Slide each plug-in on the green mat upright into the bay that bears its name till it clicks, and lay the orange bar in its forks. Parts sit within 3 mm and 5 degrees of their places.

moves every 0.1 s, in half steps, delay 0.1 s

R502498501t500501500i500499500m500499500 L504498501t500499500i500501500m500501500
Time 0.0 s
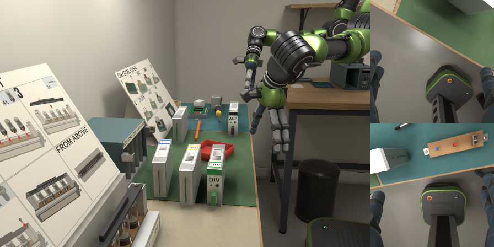C518 R567574593489599494528509596126t500425646i512574647m488574647e665515611 L551574444494600497474501597126t500575645i512426647m488426647e629510479

R503498499503490505500t500509500i500491500m500491500 L503498503495510503500t500491500i500509500m500509500
R503498497509476511500t500512500i500488500m500488500 L504498508490524505500t500488500i500512500m500512500
R504500493517460518500t500511500i500489500m500489500 L507496513482542511500t500489500i500511500m500511500
R505498489524448524500t500510499i500490499m500490499 L507494517477556514500t500489500i500511500m500511500
R504498487527440527500t500511500i500489500m500489500 L509494519474566515500t500489500i500511500m500511500
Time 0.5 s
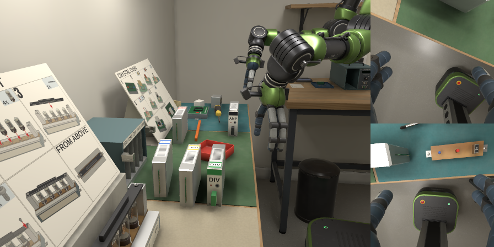C518 R567574592482598498512504599107t500437646i512561647m488561647e666515611 L551574445489599492490507599107t500563646i512438647m488438647e630511481

R503496484527436529500t500511500i500489500m500489500 L508494521472570515500t500489500i500511500m500511500
R501496484527434529500t500512500i500488500m500488500 L509492519472570515500t500489500i500511500m500511500
R501498484527434529500t500502500i500500499m500500499 L508492521472570515500t500494500i500503500m500503500
R501500484527434527500t500511500i500492500m500492500 L508492521472570515500t500490500i500508500m500508500
R501498484529434528500t500503500i500496500m500496500 L508492521472570516500t500497500i500503500m500503500
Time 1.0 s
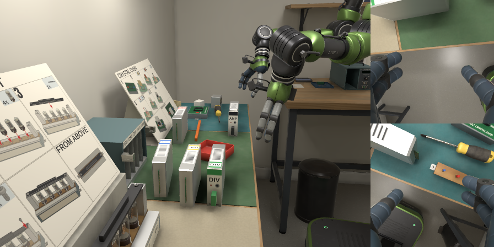C518 R567573589460592504466481592081t500451646i512549647m488549647e669516608 L552573449470594482539529587080t500549646i512452647m488452647e636515488

R501498484529434530500t500504500 L508492521474570515500t500497500i500504500m500504500
R501498484527434529500t500509499i500492500m500492500 L510492522474572515500t500490499i500507500m500507500
R501498482527434529500t500522496i500483498m500483498 L508490521473572513500t500478496i500517498m500517498
R501496484527434527500t500507500i500494500m500494500 L510488522473572513500t500494499i500505499m500505499
R501498484527434527500t500492500i500505500m500505500 L508488521473570513500t500508501i500496500m500496500
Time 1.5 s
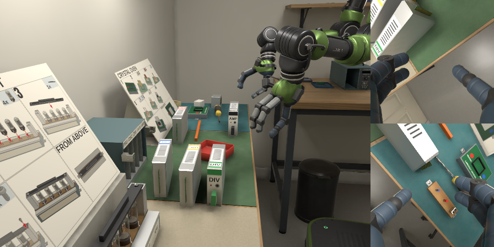C518 R566573585440580497434453558050t500468644i512535646m488535646e673518607 L553571454451586486572550548050t500531644i512465646m488465646e643518494

R498498485527434527500 L508486521473572513500t500514502
R499496483527434527500 L508486521474572511500
R499494483527434527500t500497500 L510486522474572511500
R499496483527434527500 L509486524474570509500
R499496483529434528500 L509486524472570508500
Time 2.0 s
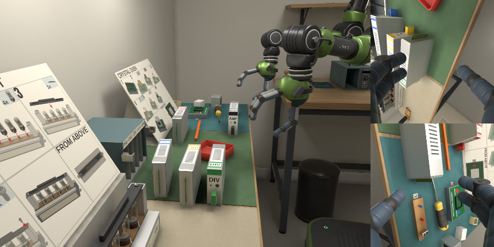C518 R565572580431569479428431510070t500456645i512543646m488543646e676518607 L554568458439579500579561494069t500544646i512458647m488458647e650520498

R499496483530434526500 L507484523472572510500
R499494483530434526500 L507484523472572510500
R499494483530434526500 L507484523472572510500
R499494483530434526500 L507484523470570508500
R499494483530434526500 L507484523470570508500
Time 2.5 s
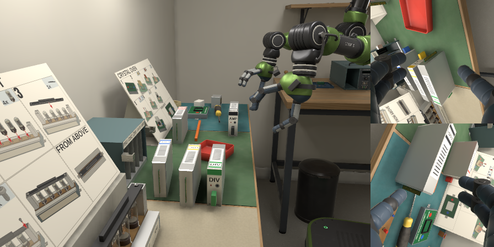C518 R564571576433562459451422461070t500456645i512543646m488543646e677519607 L555565464439577518557559442069t500544646i512457647m488457647e657521501

R497494482530434526500 L508484521470570510500
R497496482530436526500 L507484523472570510500
R495496482530436526500 L506484523472570510500
R497498482530436526500 L506484523470570510500
R495498484530434526500 L506484521470570510500
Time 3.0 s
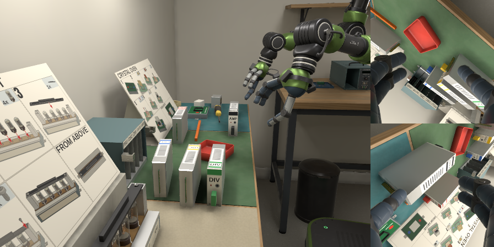C518 R563570571447562443494429429070t500456645i512543646m488543646e677518606 L556562469447579532513545411069t500544646i512457647m488457647e661521503

R495498484530434526500 L506484523470570510500
R493498483532434526500 L506484523468570509500
R495500482532436526500 L507484523468570509500
R495502482532436526500 L507484523468570509500
R495504482532434526500 L507484523470568508500
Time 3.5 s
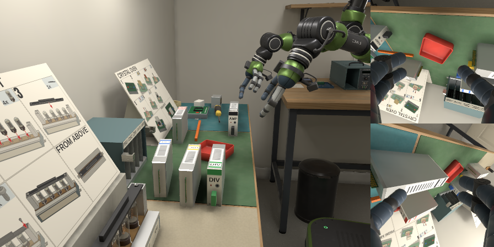C518 R561571567464567436539448424070t500456645i512543646m488543646e674518606 L557559473459583537466524409069t500544646i512457647m488457647e664521505

R495504482532434526500 L506486521470566508500
R495506482532434525500 L503486518473560506500
R497508482532436525500 L502488515475552507500
R495508482532438525500 L501490511482536505500
R495508484532440525500 L503494505491520503500
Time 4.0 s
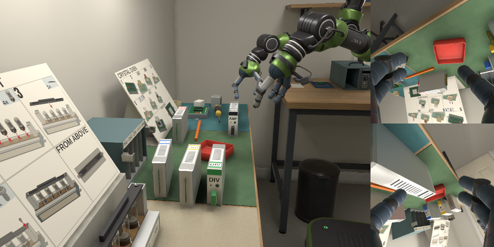C518 R560573563483579441583479449070t500456645i512543646m488543646e669516604 L558556478473590534424502435069t500544646i512457647m488457647e664521505

R494506486529446521500
R495504488526452518500
R498502493519466514500
hold
R502500501 L503498503
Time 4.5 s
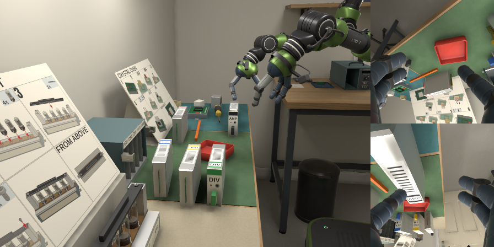C518 R559574560491587452598498479070t500456645i512543646m488543646e665515603 L558556478474591533420500440069t500544646i512457647m488457647e664521505

hold
hold
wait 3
R504496501 L506496502
hold
hold
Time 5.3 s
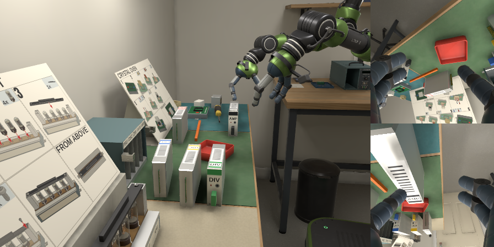C518 R559574560491588453598500481070t500456645i512543646m488543646e665515602 L558556478474591534420500439069t500544646i512457647m488457647e664521505

hold
hold
hold
B503505501
B508513503
B513523505
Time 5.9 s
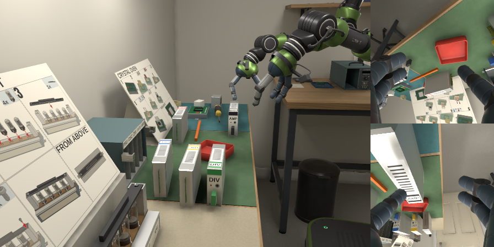C518 R559574560491588453598500481070t500456645i512543646m488543646e665515602 L559556478474591533421500439069t500544646i512457647m488457647e664521505

B518531507
R496502492 B523539509
B527545511
L499502497 B530551512
B532555513
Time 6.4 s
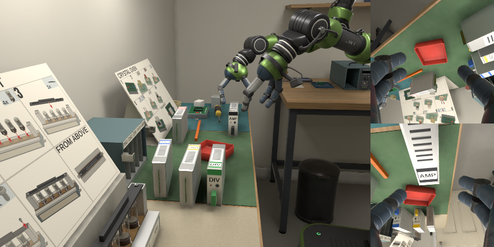C518 R544574542492588453599500484070t500456645i512543646m488543646e648515588 L546556461473591533422500437069t500544646i512457647m488457647e651521490

B533559514
B534560515
B535561515
B535560514
B534558513
